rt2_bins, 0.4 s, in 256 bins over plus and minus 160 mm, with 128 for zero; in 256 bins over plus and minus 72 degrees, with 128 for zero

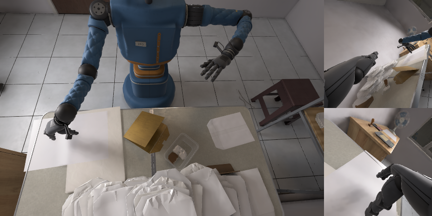R 705 -433 804, 0 3 -100, 10 -99 -3, 91, tips 17 -7 123, 28 97 126, 6 102 124, -18 102 121. L 488 281 951, 48 -43 -77, -56 52 -64, 27, tips 57 -103 74, 33 -141 99, 6 -153 101, -22 -144 97. Camera 952 -17 1587, -43 9 -90, 7 100 6

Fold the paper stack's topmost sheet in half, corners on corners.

0 129 128 118 128 128 128 32 128 130 128 128 125 128 128 125 128 128 123 128 128 128 128 128 128 128 183 128 128 128 128 128 128 128 128 128 128 128 128
